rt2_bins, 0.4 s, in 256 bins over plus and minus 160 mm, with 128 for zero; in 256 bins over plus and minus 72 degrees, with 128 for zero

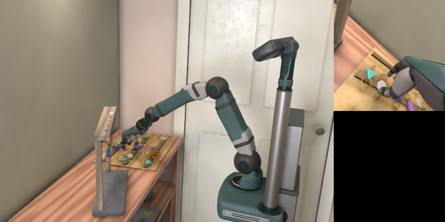R 649 -60 58, 4 -5 -100, 100 -6 4, 22, tips 15 21 124, 15 73 126, 6 44 74. Base. Camera -97 1491 798, 32 -90 -30, -94 -34 3

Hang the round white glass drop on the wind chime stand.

0 128 128 119 128 128 128 196 128 128 128 128 128 128 128 128 128 128 128 128
